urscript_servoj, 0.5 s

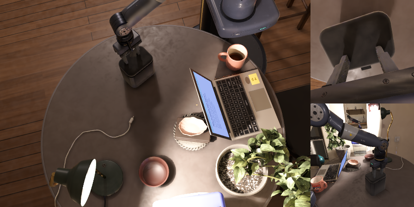R joints 77 49 66 5 66 -106, 195 -528 150, 7 3 -100, 45 -89 0, 56. Torso joints 465. Camera 942 -512 1450, -36 2 -93, 24 97 -7
servoj([1.3506, 0.8619, 1.1466, 0.0819, 1.1525, -1.8506])
rq_move(126)
set_torso([0.465])

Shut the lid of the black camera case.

servoj([1.3847, 0.7793, 1.0498, 0.0759, 1.3349, -1.8690])
rq_move(29)
